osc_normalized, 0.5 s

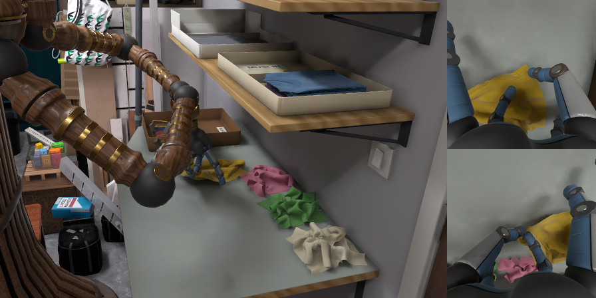R 574 15 872, 7 4 -100, 64 77 8, 0, tips 0 -1 177, 115 0 177, 2 17 175, -116 0 177. L 559 210 831, 0 0 -100, -53 85 0, 45, tips 0 32 179, 146 0 157, 0 -32 179, -146 0 157. Camera 379 -1275 1552, 21 89 -41, 98 -22 3

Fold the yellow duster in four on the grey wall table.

[0.000, 0.000, 0.000, 0.000, 0.000, 0.000, 1.00, 0.000, 0.000, 0.000, 0.000, 0.000, 0.000, 0.000, 0.000, 0.000, 0.000, 0.000, 0.000, 0.003, -0.092, -0.023, -0.003, 0.003, 0.021, 0.45, 0.000, 0.015, 0.000, 0.000, 0.000, 0.000, 0.000, -0.013, 0.000, 0.000, 0.000, 0.000]
